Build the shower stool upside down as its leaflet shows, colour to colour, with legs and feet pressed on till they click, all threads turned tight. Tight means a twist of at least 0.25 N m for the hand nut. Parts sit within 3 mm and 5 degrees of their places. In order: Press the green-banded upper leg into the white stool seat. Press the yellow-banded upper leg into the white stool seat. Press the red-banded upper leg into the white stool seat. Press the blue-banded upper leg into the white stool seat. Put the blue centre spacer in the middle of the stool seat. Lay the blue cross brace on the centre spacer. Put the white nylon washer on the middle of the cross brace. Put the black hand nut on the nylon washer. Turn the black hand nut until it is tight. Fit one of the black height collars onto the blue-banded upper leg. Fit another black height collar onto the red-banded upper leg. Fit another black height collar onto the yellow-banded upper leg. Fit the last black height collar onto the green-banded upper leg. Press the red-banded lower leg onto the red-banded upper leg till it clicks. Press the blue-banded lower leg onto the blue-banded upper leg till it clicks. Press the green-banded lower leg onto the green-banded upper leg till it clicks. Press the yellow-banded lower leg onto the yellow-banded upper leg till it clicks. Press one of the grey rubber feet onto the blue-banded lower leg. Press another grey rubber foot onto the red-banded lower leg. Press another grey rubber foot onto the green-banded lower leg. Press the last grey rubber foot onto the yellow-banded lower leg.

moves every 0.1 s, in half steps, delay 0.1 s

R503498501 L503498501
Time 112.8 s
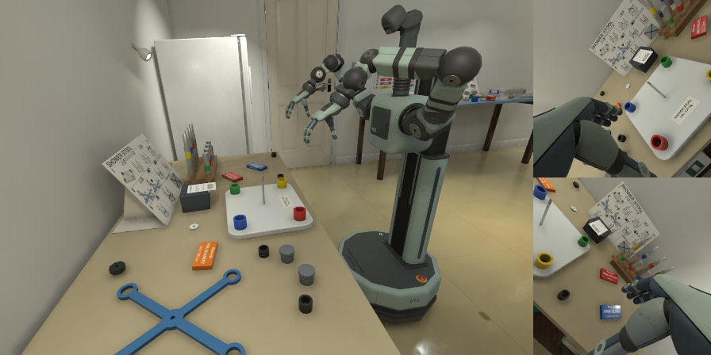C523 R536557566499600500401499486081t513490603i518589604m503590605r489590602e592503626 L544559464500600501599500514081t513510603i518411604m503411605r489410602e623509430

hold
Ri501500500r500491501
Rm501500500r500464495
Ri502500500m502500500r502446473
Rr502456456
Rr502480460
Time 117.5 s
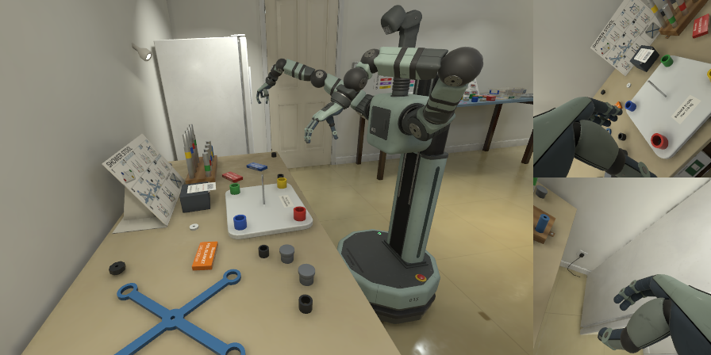C523 R491551666500600500411500546036t513515604i520563605m505563605r491534555e569521623 L545559463500600501599500516081t513510603i518411604m503411605r489410602e624509432

B519456555
R501504504 B522450564
B524445571
B526441578
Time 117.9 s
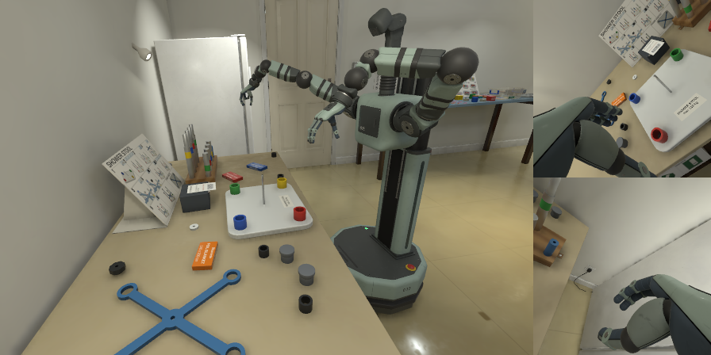C523 R464552657500600500406500533036t513515604i520563605m505563605r491534555e548521625 L547559464500600500595500531081t513510603i518411604m503411605r489410602e630509444

B527440579
B528440579
B527441577
B524445571
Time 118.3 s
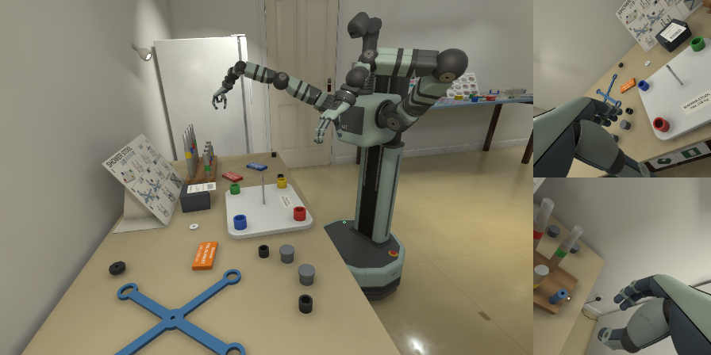C523 R427552633500600500401500510036t513515604i520563605m505563605r491534555e516521621 L551559465500600500586500552081t513510603i518411604m503411605r489410602e637509464

B522449566
B519456556
B515464546
B511474534
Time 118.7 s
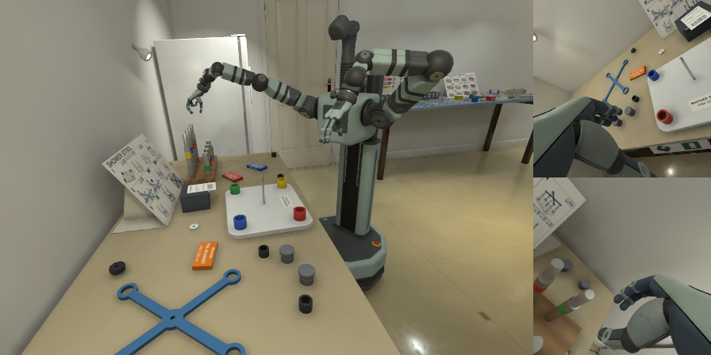C523 R400552608500600500400500491036t513515604i520563605m505563605r491534555e490521613 L554559466500600500574500567081t513510603i518411604m503411605r489410602e639509482

B506484521
hold
hold
hold
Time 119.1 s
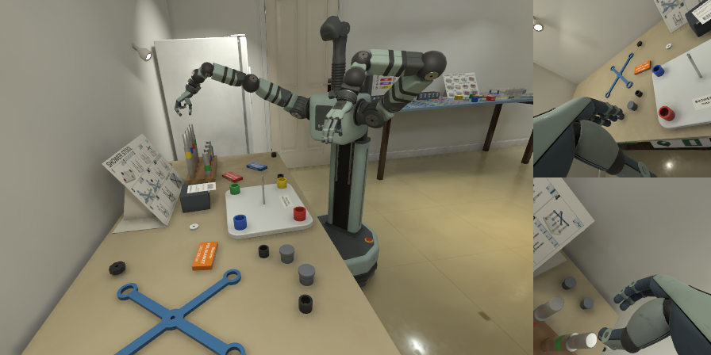C523 R391552597500600500401500484036t513515604i520563605m505563605r491534555e481521609 L555559466500600500570500572081t513510603i518411604m503411605r489410602e639509488

hold
hold
hold
hold
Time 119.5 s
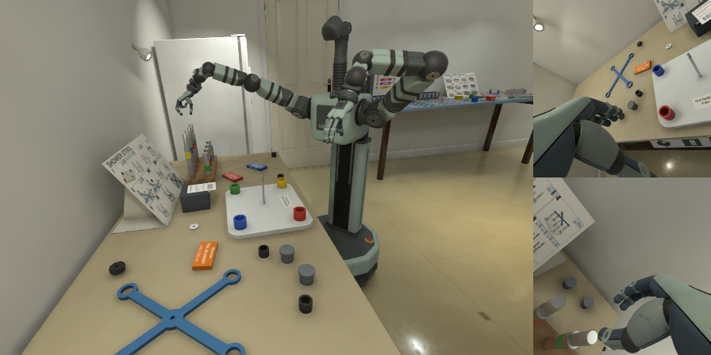C523 R392552598500600500401500485036t513515604i520563605m505563605r491534555e481521609 L555559466500600500570500572081t513510603i518411604m503411605r489410602e639509488

hold
hold
hold
R507520510500502500500
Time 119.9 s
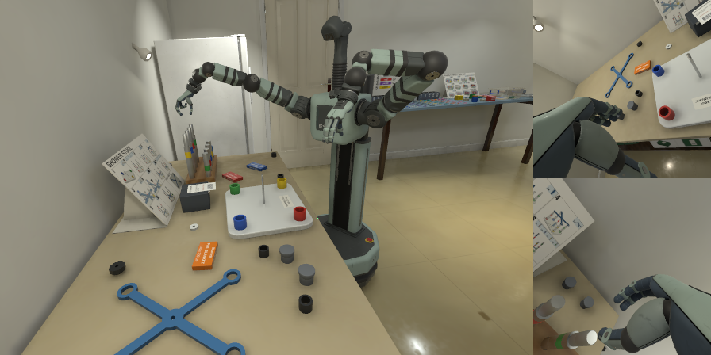C523 R392552598500600500401500485036t513515604i520563605m505563605r491534555e481521609 L555559467500600500570500572081t513510603i518411604m503411605r489410602e639509488

R512540518
R515544523500502500500
R513534520
R509520511
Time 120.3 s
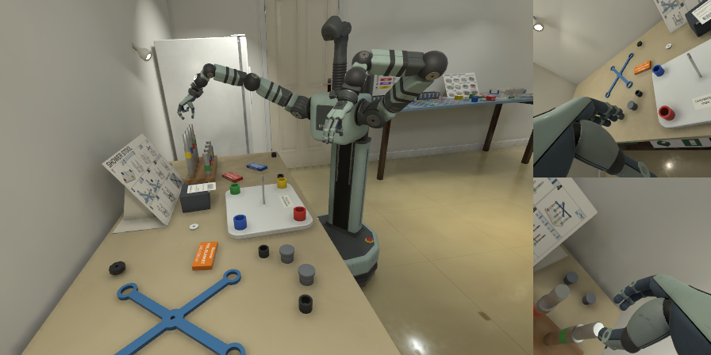C523 R393559600500600500401500486036t513515604i520563605m505563605r491534555e481520619 L555559467500600500570500572081t513510603i518411604m503411605r489410602e639509488

hold
hold
hold
hold
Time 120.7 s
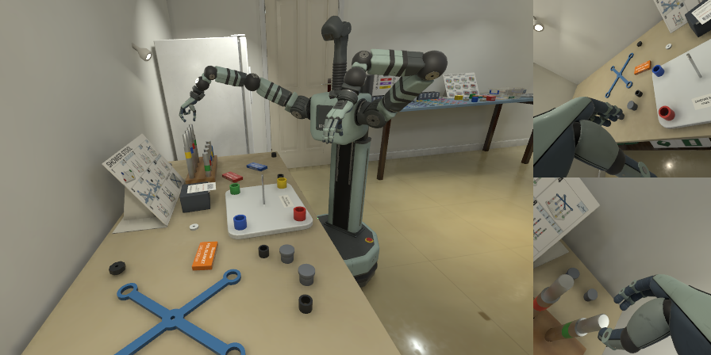C523 R394561601500600500401500486036t513515604i520563605m505563605r491534555e481521624 L555559466500600500570500572081t513510603i518411604m503411605r489410602e639509488

hold
hold
hold
hold
R504514502
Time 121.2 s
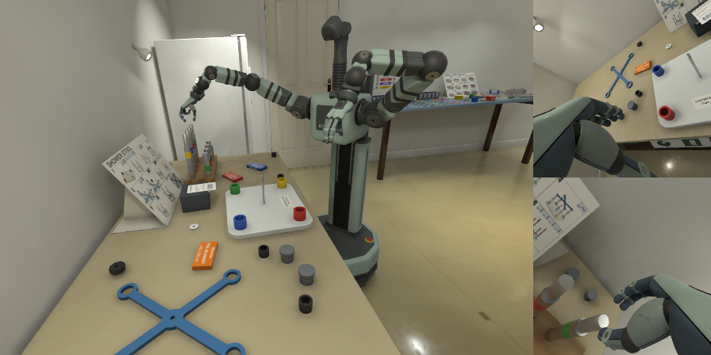C523 R394561602500600500401500486036t513515604i520563605m505563605r491534555e481521624 L555559467500600500570500572081t513510603i518411604m503411605r489410602e639509488

R503530505498502501500
R503540505
R504542502
R503538501
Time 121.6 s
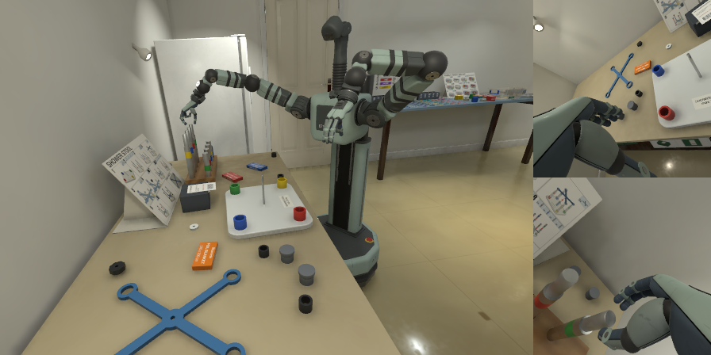C523 R394567602500600500401500487036t513515604i520563605m505563605r491534555e481523628 L555559467500600500570500572081t513510603i518411604m503411605r489410602e639509488

R503530501t500502500i500498500m500498500
R504516499t500505500i500495500m500495500
Rt500509500i500491500m500491500
R503496501501498502500t500511500i500490500m500490500
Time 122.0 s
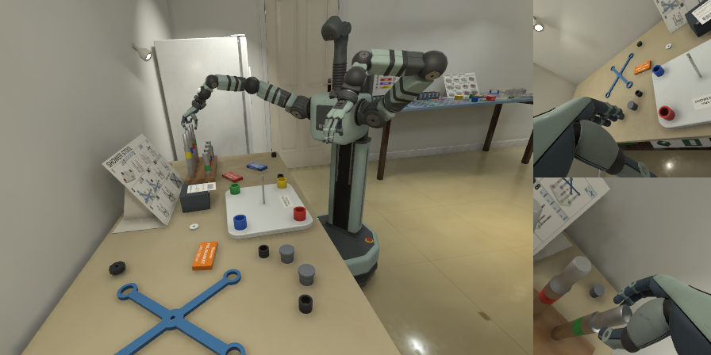C523 R394573602500600500401500487032t513516604i520561605m505561605r491534555e480525631 L555559467500600500570500572081t513510603i518411604m503411605r489410602e639509488

Rt500505500i500498500m500497500
Rt500505499i500497499m500497499r500500499
Rt501510497i499495498m500495498r500500498
Rt501514496i499492498m500492497r500500497
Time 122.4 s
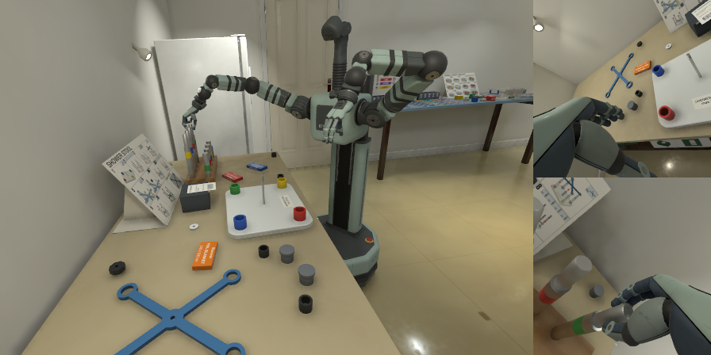C523 R394573602499600500401499486017t513525604i520554605m505554605r491534555e480525632 L555559467500600500570500572081t513510603i518411604m503411605r489410602e639509488

Rt501513496
Rt501514496i499492498m500492497r500500498
Rr500500498
R503488501r500500498
R503476501500502500500t501514495r500500498
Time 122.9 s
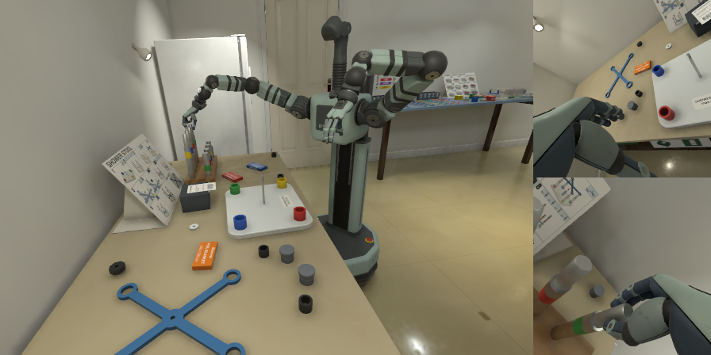C523 R394573602500600500401500486014t513526604i520552605m506553605r491534552e480525632 L555559467500600500570500572081t513510603i518411604m503411605r489410602e639509488

R504454499
R504434499r500501498
R508426497500498500500
R513426494500496500500
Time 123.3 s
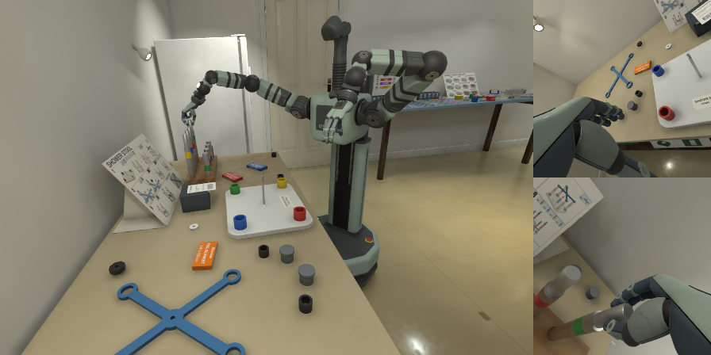C523 R394565602500600500401500487014t513526604i520552605m506553605r491534550e481522627 L555559467500600500570500572081t513510603i518411604m503411605r489410602e639509488

R526420485500492500500r500501498
R541406475500486500500
R550400470500482500500
R557400467500480500500e535454465
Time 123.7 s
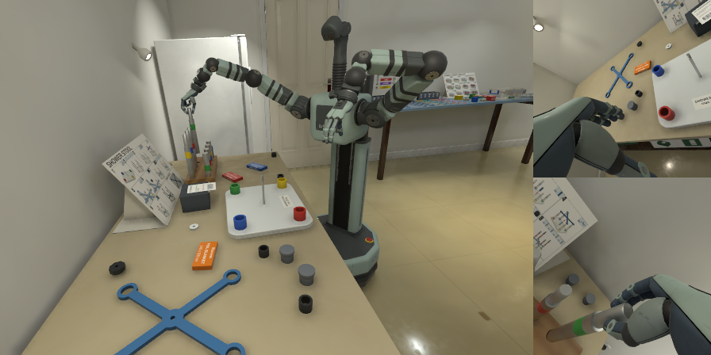C523 R398549599500600500402500481014t513526604i520552605m506553605r491535547e485515620 L555559467500600500570500572081t513510603i518411604m503411605r489410602e639509488

R564416463500478500500e539452486
R572432457500476500500e543452510
R585458451500470500500e542458542
R593484446499466498500e536472565
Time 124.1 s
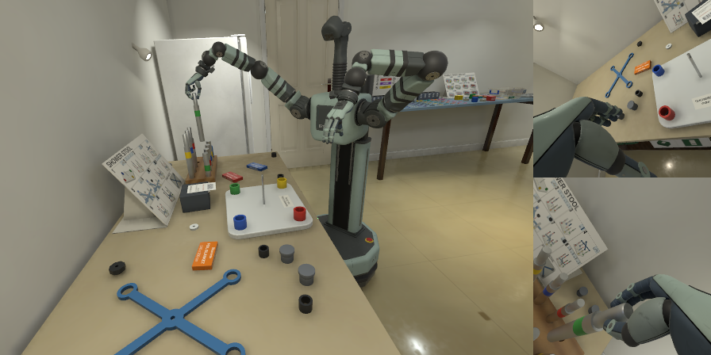C523 R411531591499600500406499466014t513526604i520552605m506553605r491535547e493505618 L555559466500600500570500572081t513510603i518411604m503411605r489410602e639509488

R597504443499464498500e523490571
R596514442500466500500
R596520442500464500500
R596522442499464498500
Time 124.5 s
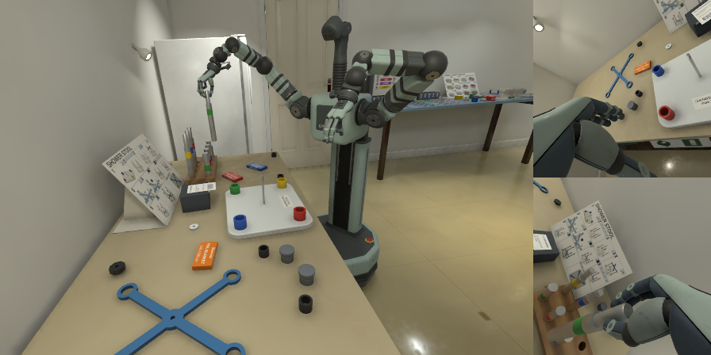C523 R430531579499600500417499444014t513526604i520552605m506553605r491535547e499501632 L555559467500600500570500572081t513510603i518411604m503411605r489410602e639509488

R595524440501464497500
R593524438501464497500e489516512
R582524429499464498500
R565526421499462498500
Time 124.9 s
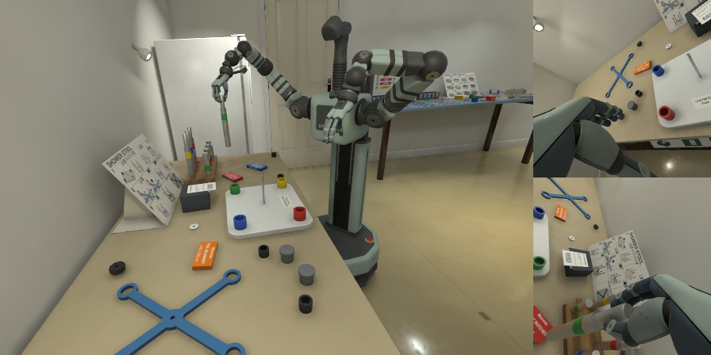C523 R449536567500600500435500424014t513526604i520552605m506553605r491535547e499504638 L555559467500600500570500572081t513510603i518411604m503411605r489410602e639509488

R544526406499462498500
R525526397499462498500
R508526392500464500500
R499524393500464500500
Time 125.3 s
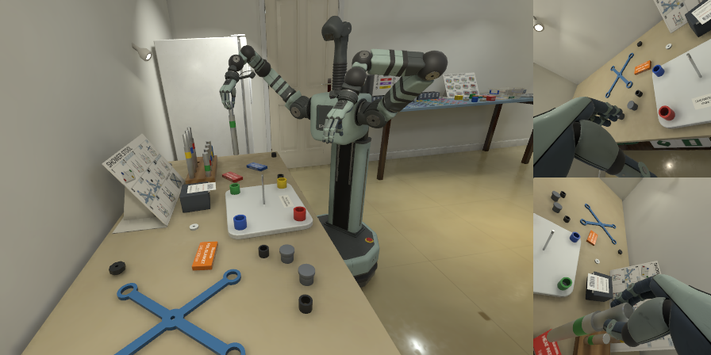C523 R459541548500600500457500410014t513526604i520552605m506553605r491535547e495504630 L555559467500600500570500572081t513510603i518411604m503411605r489410602e638509488

R494524393497466499500
R495522402497468499500
R495516424498474501500
R498510446498482501500
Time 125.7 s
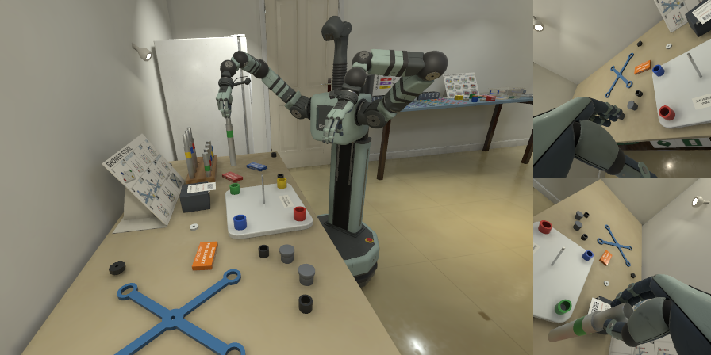C523 R458546525500600501481501402014t513526604i520552605m506553605r491535547e493505610 L555559466500600500570500572081t513510603i518411604m503411605r489410602e639509488

R500504474
R501500494
hold
hold
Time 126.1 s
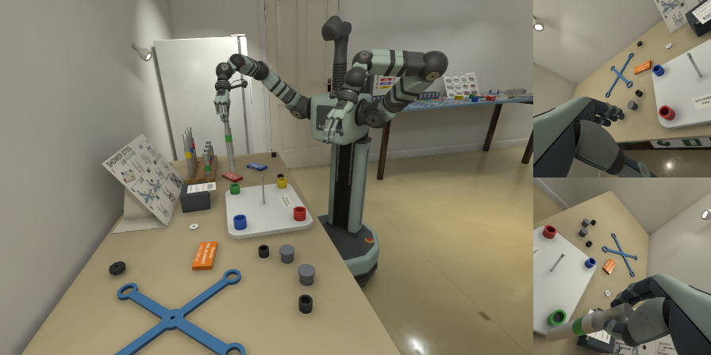C523 R458548518500600500489500401014t513526604i520552605m506553605r491535547e493507603 L555559466500600500570500572081t513510603i518411604m503411605r489410602e639509488

R501498502500498500500
hold
R501498502500500500500 B502504499
B509514497
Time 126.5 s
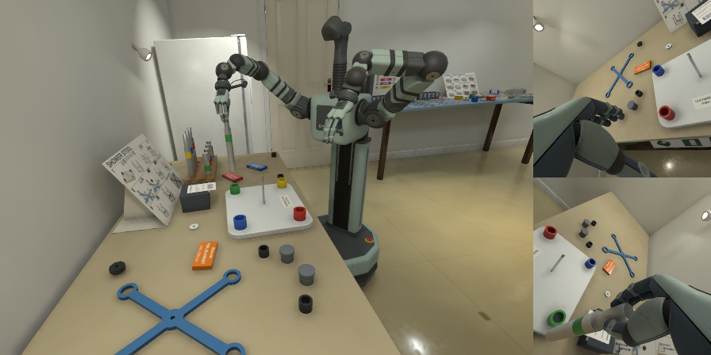C523 R458548518500600500490500401014t513526604i520552605m506553605r491535547e493507602 L555559466500600500570500572081t513510603i518411604m503411605r489410602e639509488

B516526495
B521534494
B518531494
B512519496
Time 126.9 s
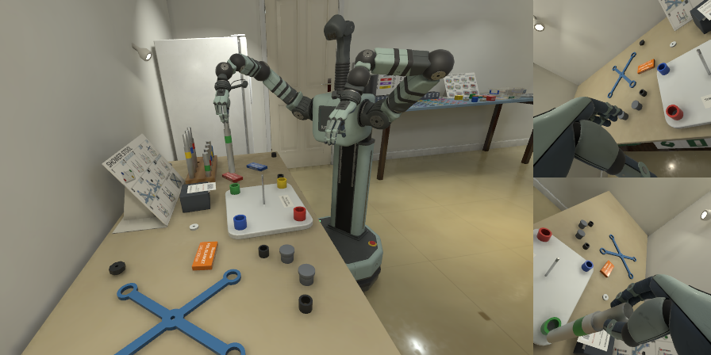C523 R459548510500600500488500401014t513526604i520552605m506553605r491535547e495507593 L556559457500600500571500571081t513510603i518411604m503411605r489410602e640509477

hold
hold
R495498518
hold
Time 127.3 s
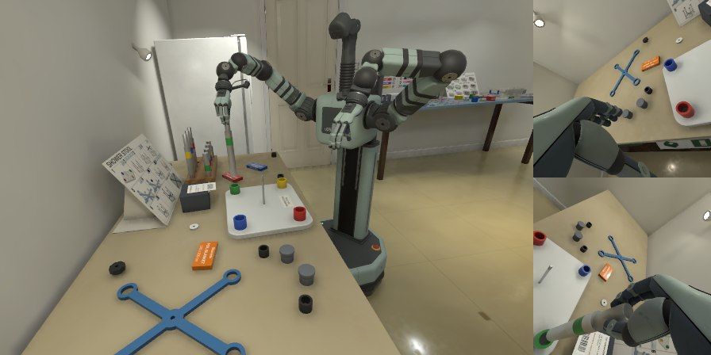C523 R460547505500600500487500401014t513526604i520552605m506553605r491535547e497507590 L557559452499600500571500570081t513510603i518411604m503411605r489410602e640509472

hold
hold
hold
hold
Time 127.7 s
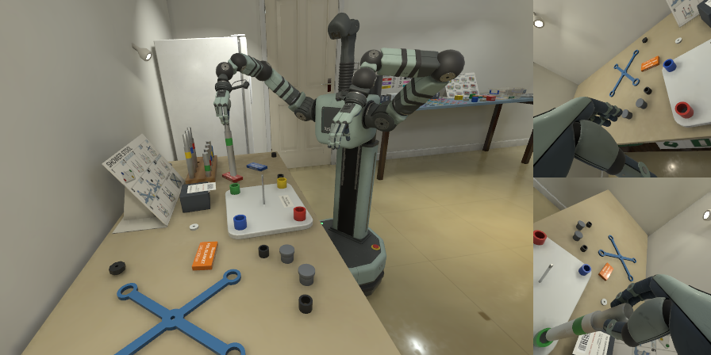C523 R460548504500600500487500401014t513526604i520552605m506553605r491535547e497507589 L557560451500600501571500570081t513510603i518411604m503411605r489410602e640509472

hold
hold
R503518505
R507538510
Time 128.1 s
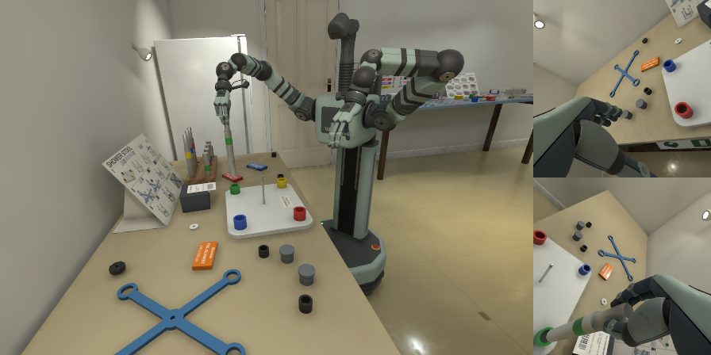C523 R460548505500600500487500401014t513526604i520552605m506553605r491535547e497507589 L557559452499600500571500570081t513510603i518411604m503411605r489410602e640509472

R505546511
R503538508
R502522503
hold
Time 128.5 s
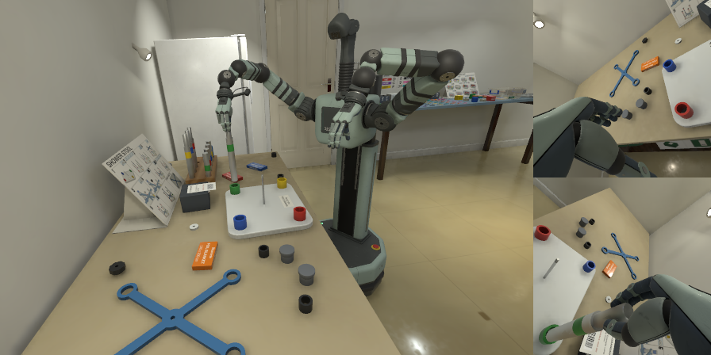C523 R460556507500600500487500401014t513526604i520552605m506553605r491535547e494510593 L557559452500600500571500570081t513510603i518411604m503411605r489410602e640509472

hold
hold
hold
hold
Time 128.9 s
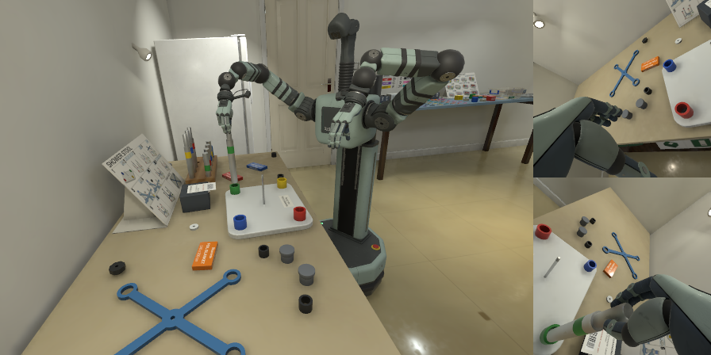C523 R461557506500600500487500401014t513526604i520552605m506553605r491535547e493510593 L557559452500600500571500570081t513510603i518411604m503411605r489410602e640509472

hold
R499500503
hold
hold
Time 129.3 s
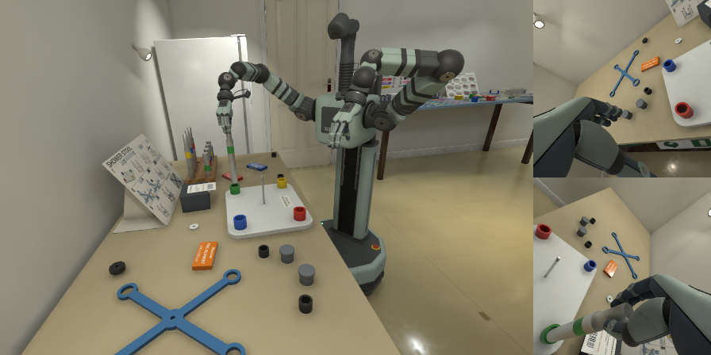C523 R460557506500600500487500401014t513526604i520552605m506553605r491535547e493510593 L557559452500600500571500570081t513510603i518411604m503411605r489410602e640509472

R501498502
hold
R502500499
R502502496
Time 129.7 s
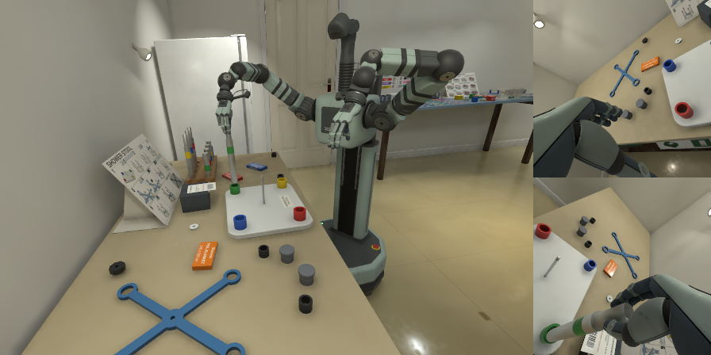C523 R460557507500600500487500401014t513526604i520552605m506553605r491535547e493510593 L557559452500600500571500570081t513510603i518411604m503411605r489410602e640509472

R501504494
R501506494
R502506496
R502506499
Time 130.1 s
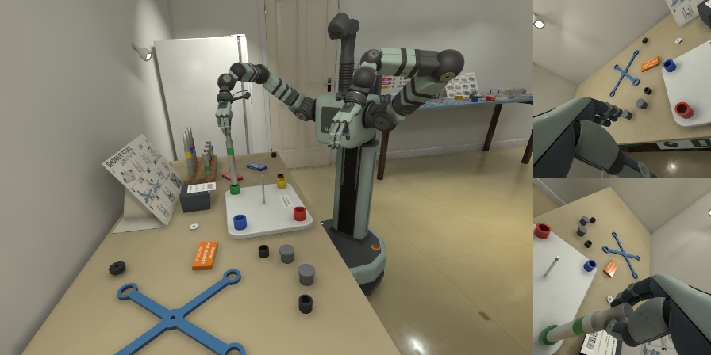C523 R460558505500600500487500401014t513526604i520552605m506553605r491535547e493511592 L557559452500600500571500570081t513510603i518411604m503411605r489410602e640509472

R502506499
R501508502
R501510502
R501510502
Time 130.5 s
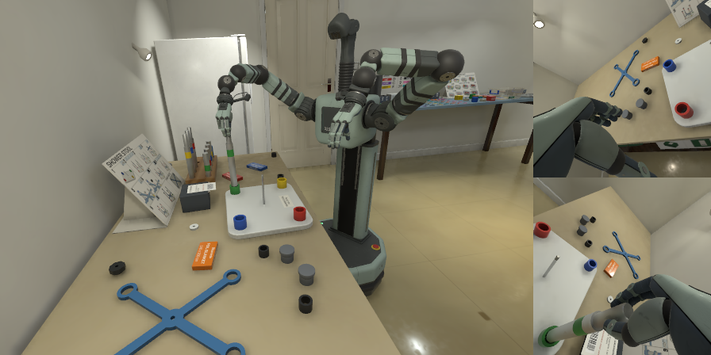C523 R460560505500600500487500401014t513526604i520552605m506553605r491535547e492511591 L557559452500600500571500570081t513510603i518411604m503411605r489410602e640509472

R502506503
R502502503
hold
hold
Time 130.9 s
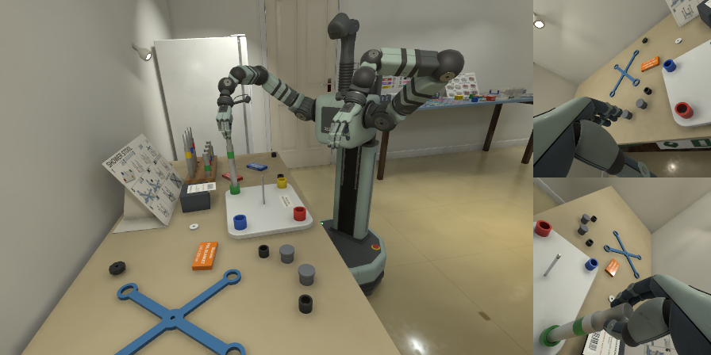C523 R460562505500600500487500401014t513526604i520552605m506553605r491535547e492512592 L557559452500600500571500570081t513510603i518411604m503411605r489410602e640509472

R502506503497500499500t502521492i499489496m499489495r500501500
R503516508t503526489i498487495m499487494
R502520511497500499500t503527489i498486495m499486494
R504520509496500501500
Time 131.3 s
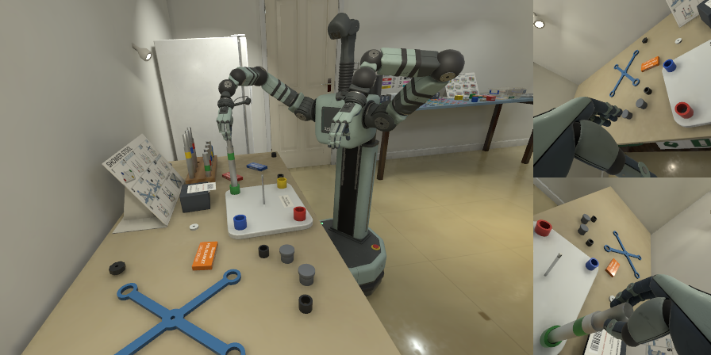C523 R460564505500600499487499401013t513527604i520552605m505552605r491536547e491513593 L557559452500600500571500570081t513510603i518411604m503411605r489410602e640509472

R503520508
R503520508
R502518506498500501500
R502518503
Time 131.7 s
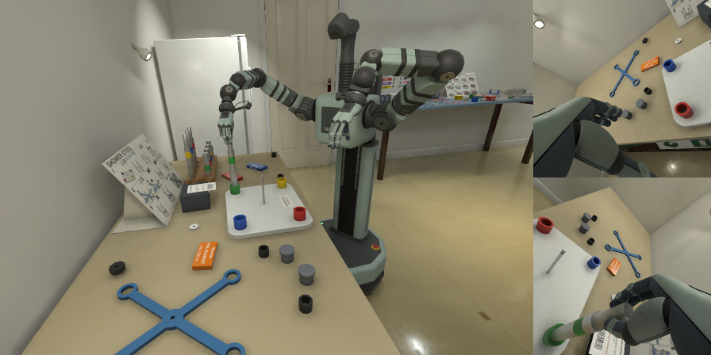C523 R461568507500600497487497401012t513527604i521551605m505552605r491536547e489515596 L557559452500600500571500570081t513510603i518411604m503411605r489410602e640509472

R502520503
R501526504
R499528503
R498524504
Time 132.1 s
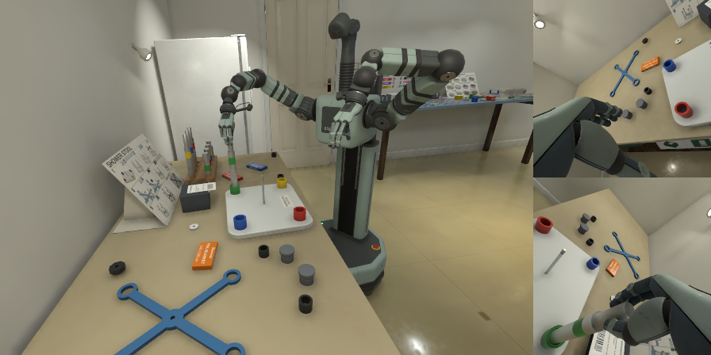C523 R461569506498600495487495401012t513527604i521551605m505552605r491536547e488516597 L557559452499600500571500570081t513510603i518411604m503411605r489410602e640509472

R498514504
R498504504
R499498503t503527488
R501494502
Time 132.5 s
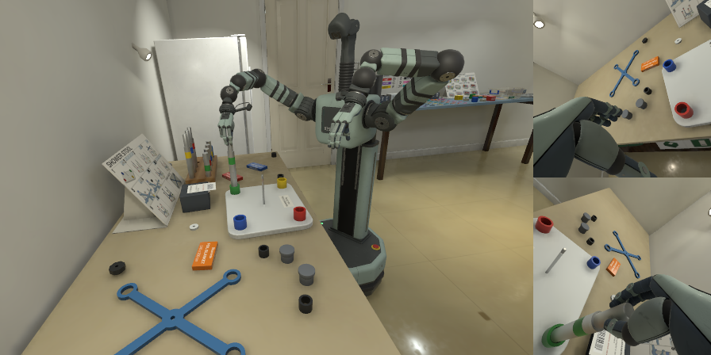C523 R461569507499600496487496401012t513527604i521551605m505552605r491536547e489516597 L557559452500600500571500570081t513510603i518411604m503411605r489410602e640509472

hold
hold
hold
R501496502500498500500t501514495i498493498m500493497
Rt500499500i500499500m500499500
